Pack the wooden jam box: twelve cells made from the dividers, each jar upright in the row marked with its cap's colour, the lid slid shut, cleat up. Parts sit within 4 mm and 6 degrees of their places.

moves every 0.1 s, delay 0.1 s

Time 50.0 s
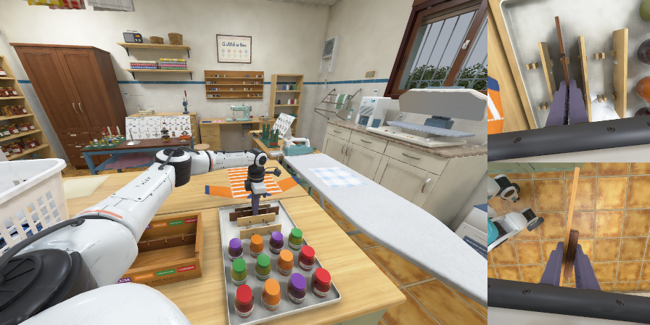C524 R599564222500600500600500501019e600515149 L512626393500600500519500402004e454547347 E546525

L499458500e496479499
L497451499500499500500e495477499
L494452496500498500500
L481465487500497500500
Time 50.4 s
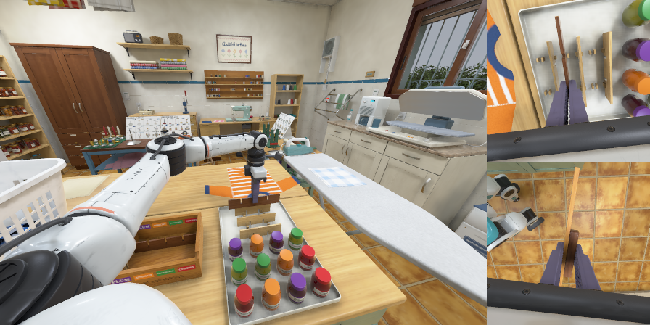C524 R599564222500600499600500501019e600515149 L511607392500600500520500402004e452539347 E546525

L466480478500496501500
L458491473499497500500
L456499471499497500500
L456502471499497500500
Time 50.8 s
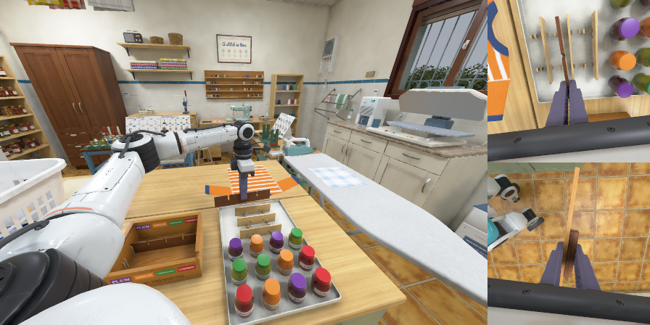C524 R599564222500600500600500501019e600515149 L497599383500600501524501403004e435537345 E546525

L456502471498497500500
L456502470498497501500
L456503470499497501500
L456502471499498500500
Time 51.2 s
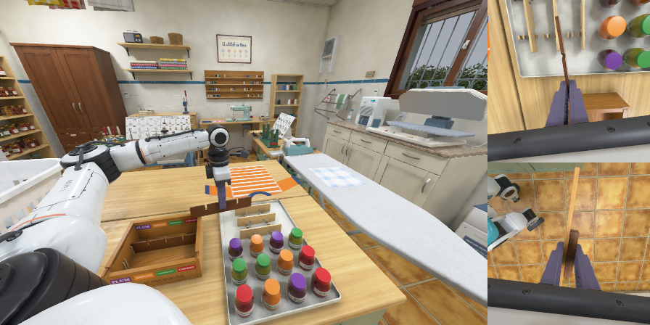C524 R599564222500600500600500501019e600515149 L478600370500600501529501404004e414541336 E546525

L456502471499498500500
L456502471499497501500
L456502471499497501500e468515463
L456502471499497500500e471520460
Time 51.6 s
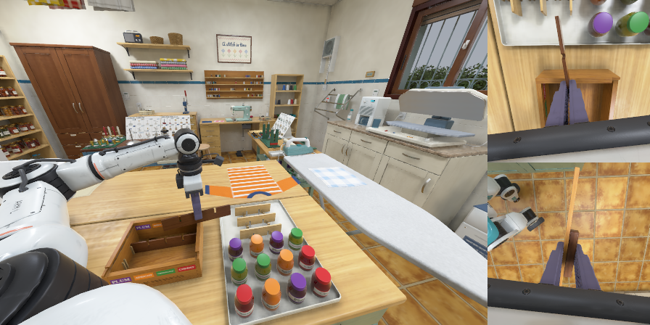C524 R599564222500600500600500501019e600515149 L458601358500600501533501405004e396546322 E546525

L457502471499497500500e472516456
L458503472499498500500e474502453
L460502474499498501500e477490453
L470500481499498501500e483486462
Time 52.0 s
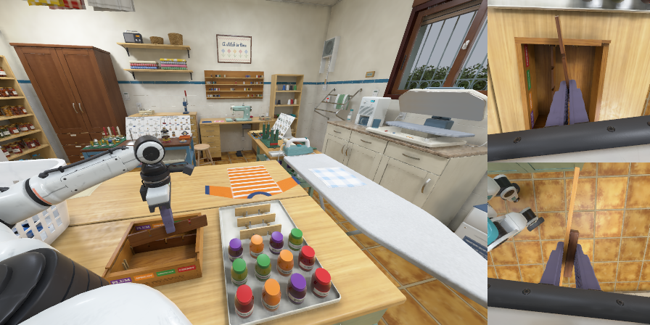C524 R599564222500600500600500501019e600515149 L440602346500600501536500407004e383552303 E546525

L481500488e491487476
L492501495e495493488
hold
L500500500
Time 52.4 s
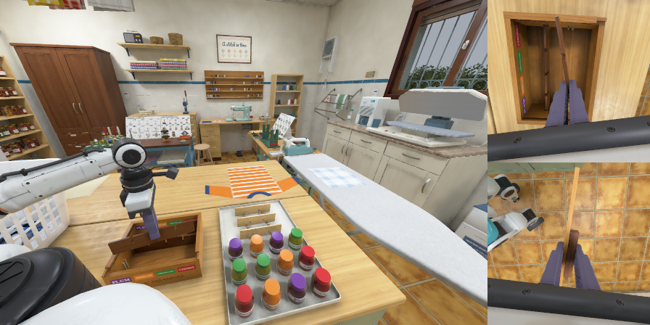C524 R599564222500600500600500501019e600515149 L433602342500600500538500407004e378547291 E546525

hold
L499501500
L499508500
L499515500
L500520500500504500500
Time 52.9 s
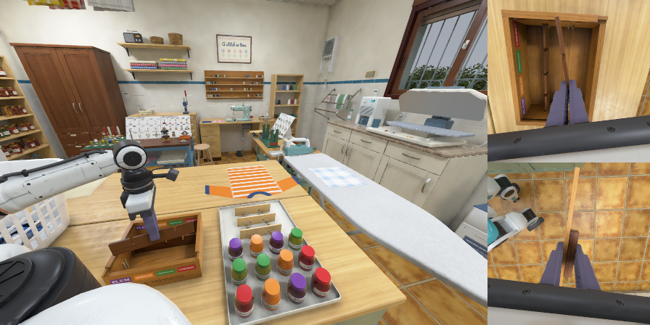C524 R599564222501600500600499501019e600515149 L432604342500600500538500407004e378547291 E546525

L500521500500508500500
L500519500500512499500
L500516500501514499500
L500514500501510500500e499503497
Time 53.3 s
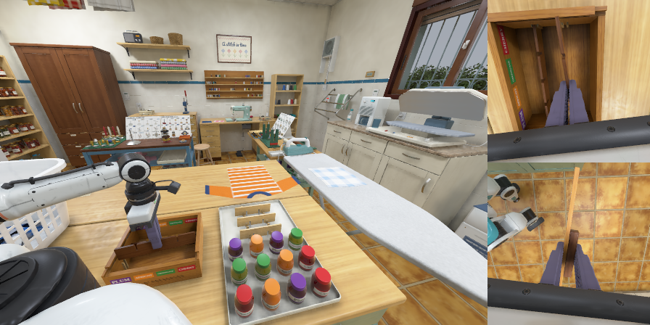C524 R599564222500600500600500501019e600515149 L432613342500600499524499403004e378546290 E546525

L499512500
L499511500
L499510500
hold
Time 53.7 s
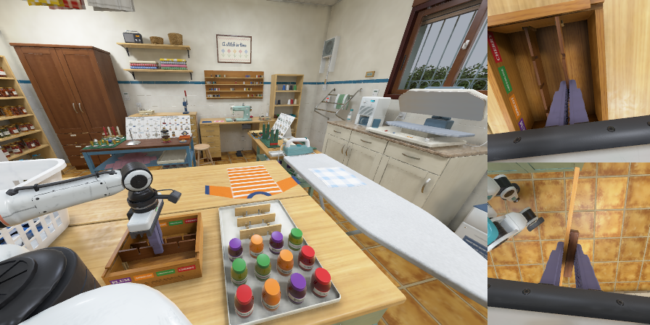C524 R599564222500600500600500501019e600515149 L432618342500600500518500402004e378547290 E546525

hold
hold
L499504500
L499509500
L499514500
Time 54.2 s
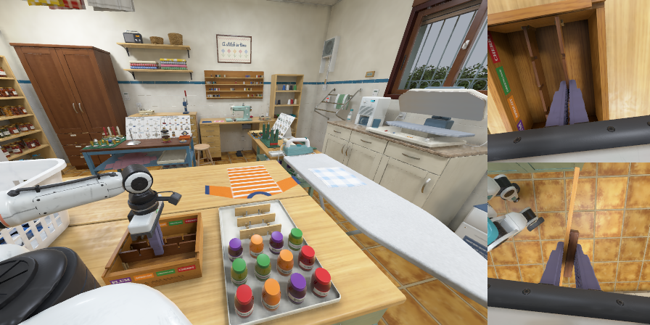C524 R599564222500600500600500501019e600515149 L432620342500600500518500402004e378547290 E546525

L499516499
L499515499
L499511500500500500516
L499506500
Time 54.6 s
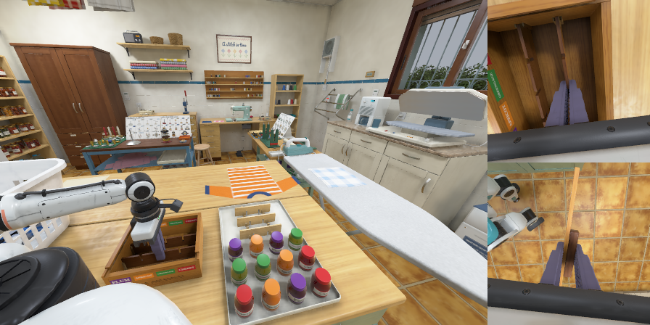C524 R599564222500600500600500501019e600515149 L432626342500600501519501402004e378546291 E546525

Le500504499
hold
hold
hold
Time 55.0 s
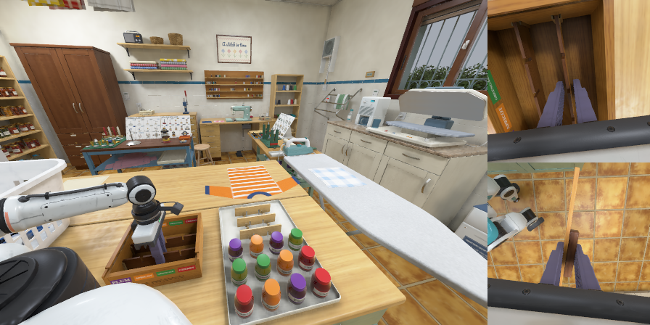C524 R599564222501600500600499501019e600515149 L432628342500600500519500402020e378547291 E546525

L501498500
L501492500
L500483500
L500469500
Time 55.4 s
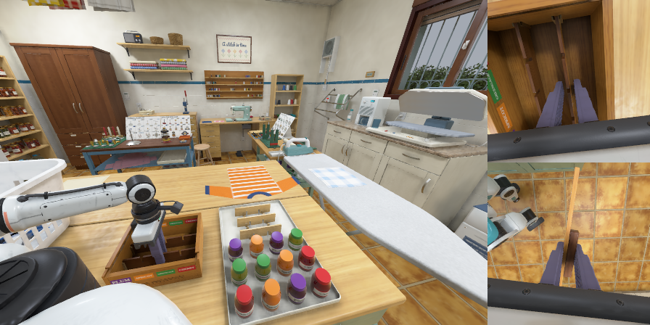C524 R599564222500600500600500501019e600515149 L432626342500600500519500402020e378547290 E546525

L502458500e500500500
L509456503e504502512
L518461506e507502523
L533478511499500500500
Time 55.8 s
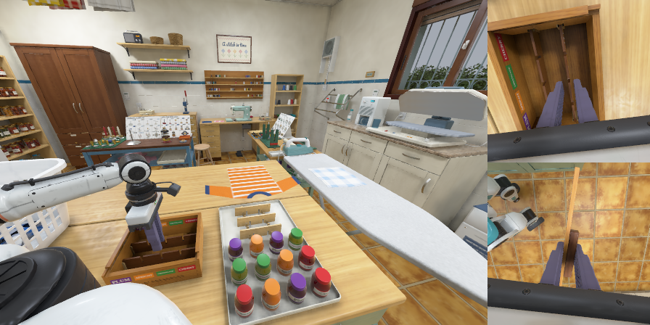C524 R599564222500600500600500501019e600515149 L434610342500600501519501402020e378547291 E546525

L545496515
L550505517
L550506517
L550506517
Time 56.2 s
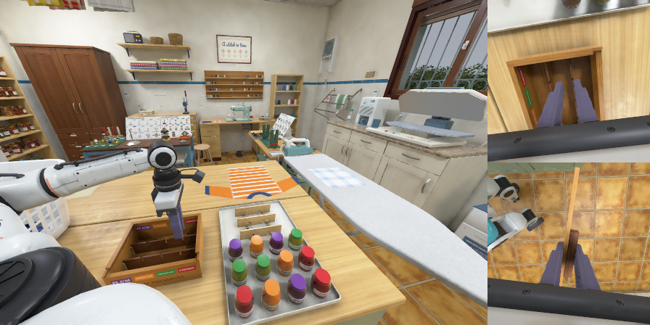C524 R599565222501600500600499501019e600515149 L451606348500600500519500402020e387546310 E546525

L550507517
L550507517
L550506517
L550506517
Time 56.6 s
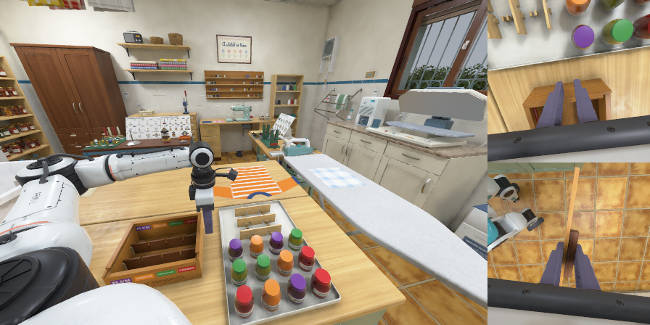C524 R599565222501600500600499501019e600515149 L473609355499600499519499402020e403545329 E546525

L549506517
L549507517
L549507517e546500520
L548506516e545499516
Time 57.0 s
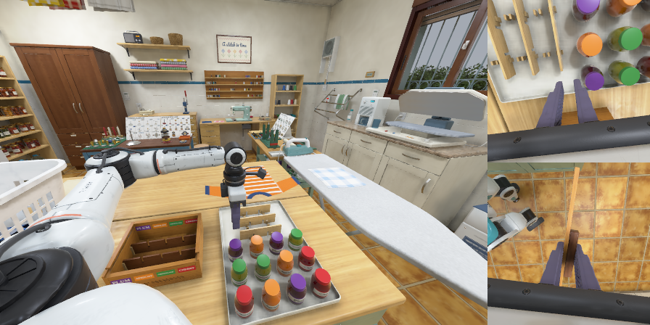C524 R599565222501600500600499501019e600515149 L495612362499600499519499402020e423546341 E546525

L545504516e544500511
L534504512
L521503508
L509501504
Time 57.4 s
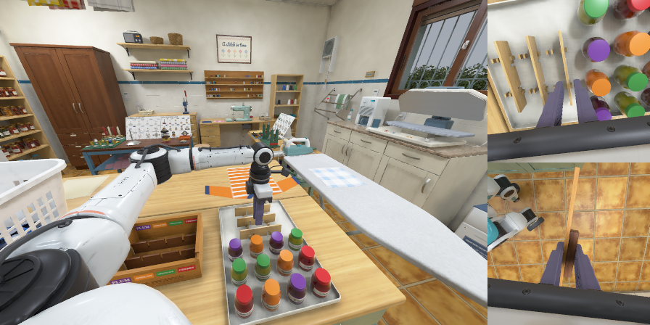C524 R599564222501600500600499501019e600515149 L514614368499600499519499402020e442545346 E546525

hold
hold
hold
hold
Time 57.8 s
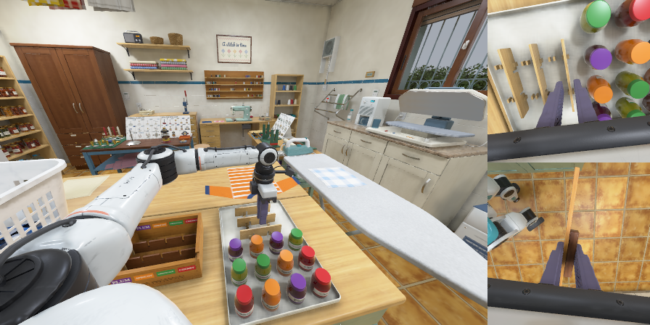C524 R599564222501600500600499501019e600515149 L516614369500600500519500402020e445546347 E546525

L500507500
L500515500
L500524500
L500529501
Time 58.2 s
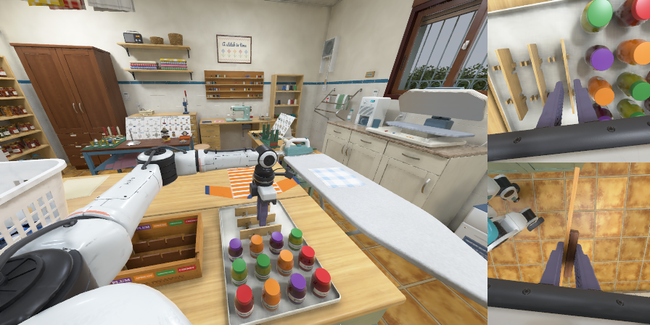C524 R599564222500600500600500501019e600515149 L516617369500600500519500402020e445547347 E546525

L500526500
L500518500
L500509500
hold
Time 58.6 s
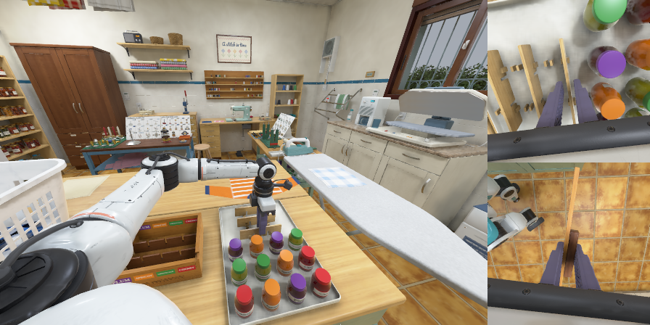C524 R599564222500600500600500501019e600515149 L516628369500600500519500402020e445551346 E546525

L500500500
L500500500500500500480
hold
hold
hold
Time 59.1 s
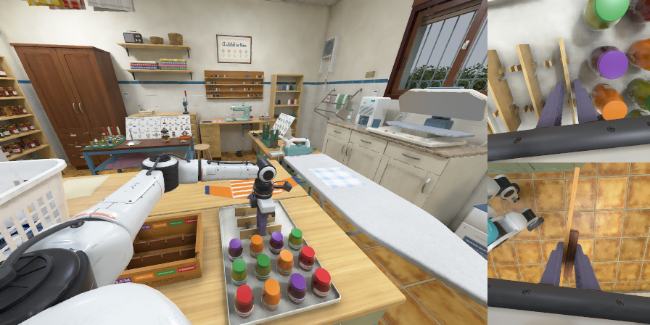C524 R599564222500600500600500501019e600515149 L516628369500600500519500402020e445551346 E546525

hold
hold
L500498500
L500491500
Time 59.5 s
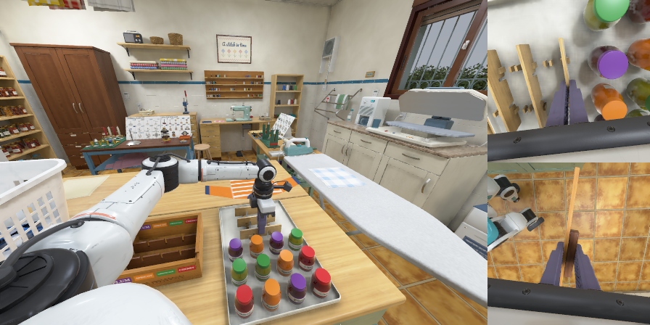C524 R599564222500600500600500501019e600515149 L516628369500600500519500402004e445551346 E546525

L500481500
L500466500500499500500e499485501
L499453500500496500500
L494449498500490500500
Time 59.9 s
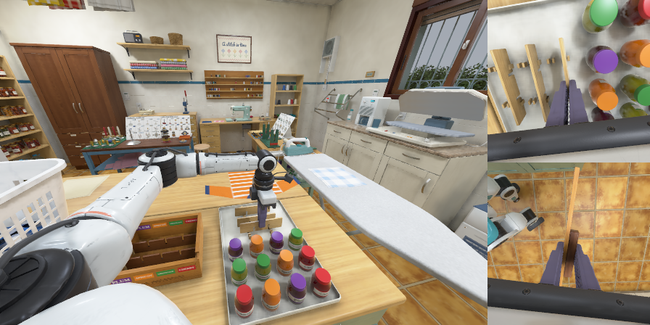C524 R599564222500600499600500501019e600515149 L516617369500600500520500402004e445548346 E546525

L487453497500485500500
L475468494500482501500
L463485491499481501500
L453496489499481500500
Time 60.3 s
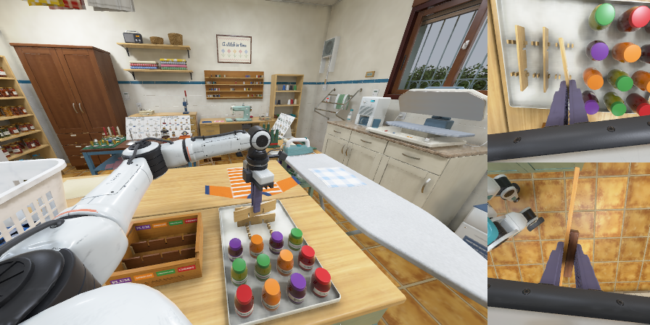C524 R599564222500600500600500501019e600515149 L508600367500600501542501409004e439542346 E546525

L447500487499482500500
L445502486499482500500
L445502487499482501500
L445502487499482501500
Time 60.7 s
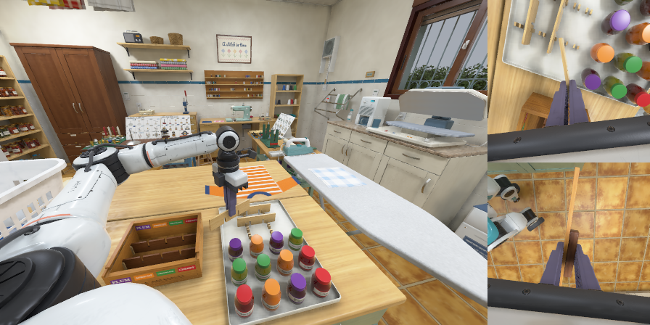C524 R599564222500600500600500501019e600515149 L485600362501600501566500425004e417543338 E546525

L446502487499482501500
L446502487500482500500
Re500500499 L445502486500482500500e461506459
L445502486499482501500e466509458
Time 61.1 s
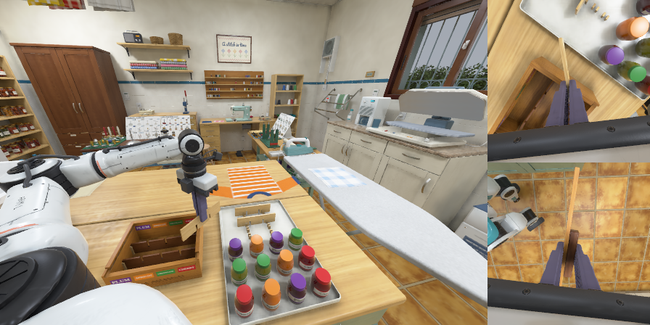C524 R599564222500600500600500501019e600515149 L461601357501600501584500445004e398544324 E546525

L446502487499482501500
L446502487499482501500
L445501487500482500500
L446501487500483500500e481496452
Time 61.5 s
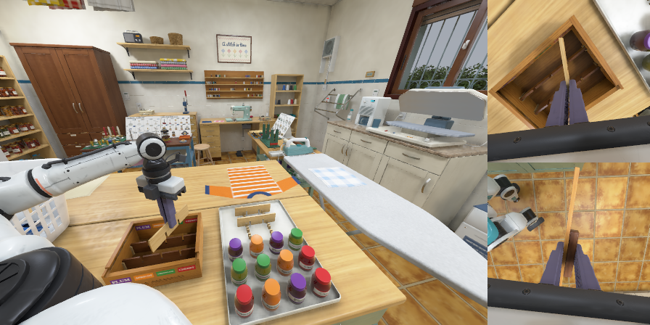C524 R599564222500600500600500501019e600515149 L438601351500600500595500470004e384547304 E546525

L450501488500484501500
L462501491500487501500
L476501494500491501500
L488501498
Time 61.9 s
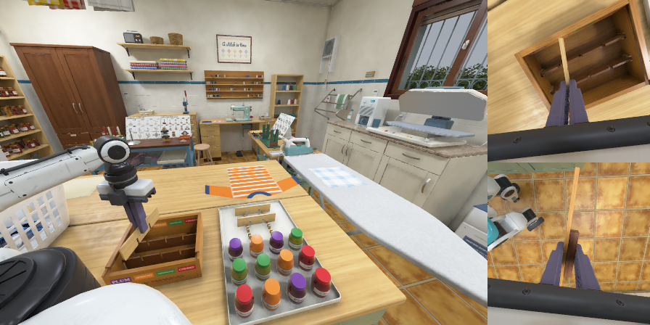C524 R599564222500600500600500501019e600515149 L419602346500600501600500492004e377546286 E546525

L496500500499499500500
hold
hold
L501508500
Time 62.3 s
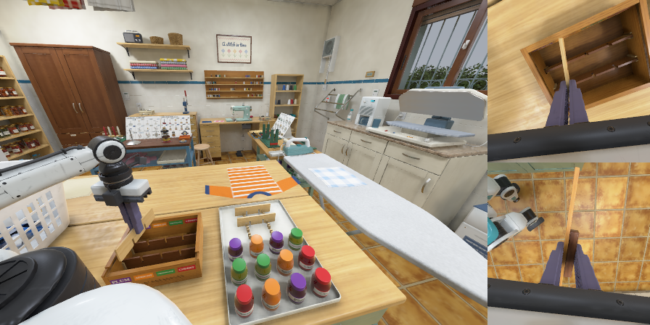C524 R599564222500600500600500501019e600515149 L417602346500600500600500494004e377546284 E546525

L501516500
L500519500501496500500
L500520500501492500500e500504497
L500517500500488500500e500505499
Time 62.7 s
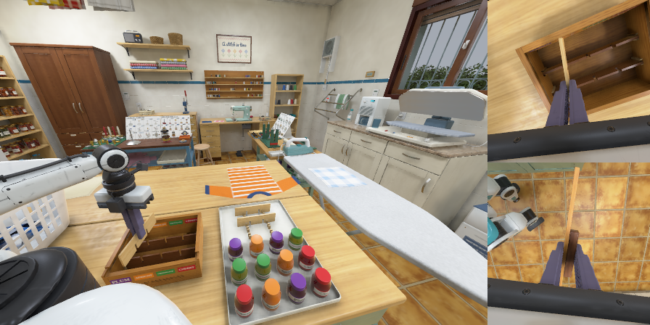C524 R599564222500600500600500501019e600515149 L417608346500600500600500498004e377546283 E546525

L501515500500485500500
L500516500500487500500
L500518500500492500500
L500517500500496500500
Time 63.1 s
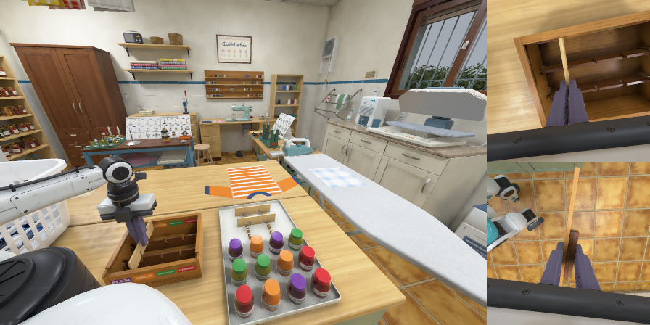C524 R599564222501600500600500501019e600515149 L417616346500600500599500517004e376548283 E546525

L500516500
L500515500
L500514500
L500513500e500504500
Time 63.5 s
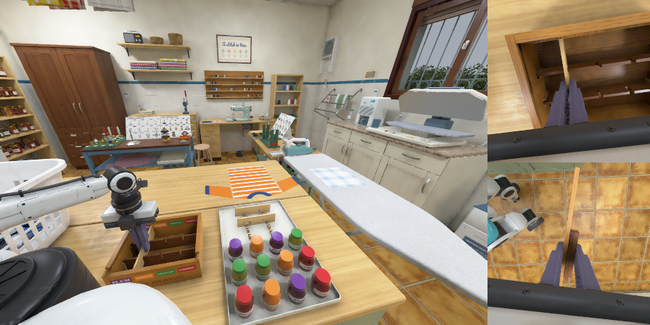C524 R599564222500600500600500501019e600515149 L417623346500600500598500519004e377548283 E546525

L500512500e500505500
L500508500
hold
hold
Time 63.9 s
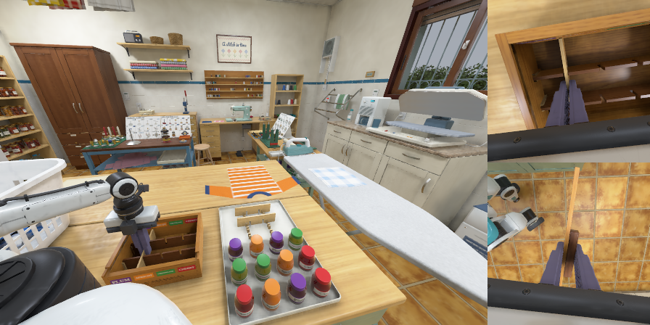C524 R599564222500600500600500501019e600515149 L417627346500600500598500519004e377549284 E546525

L500500500500500500516
hold
hold
hold
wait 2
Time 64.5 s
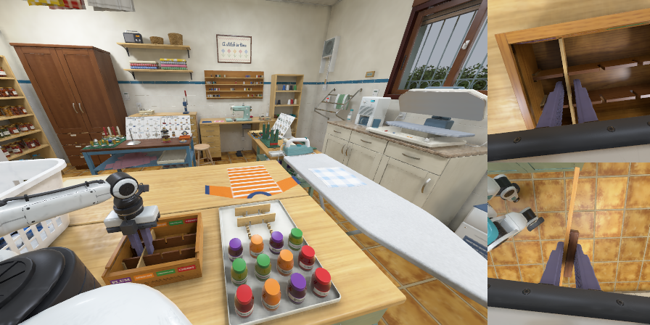C524 R599564222500600500600500501019e600515149 L417627346500600500598500519020e377549284 E546525

L500496500
L500489500
L500476500500501500500
L500462500500503500500
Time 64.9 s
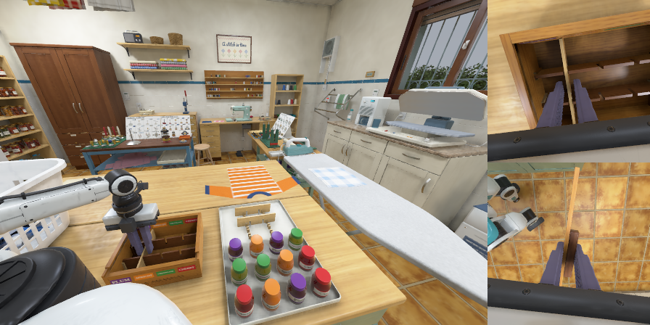C524 R599564222501600500600500501019e600515149 L417624346500600500598500518020e377548284 E546525

L502457501500507500500e500499501
L506459502500512500500
L515469506500516500500
L525484510499518500500
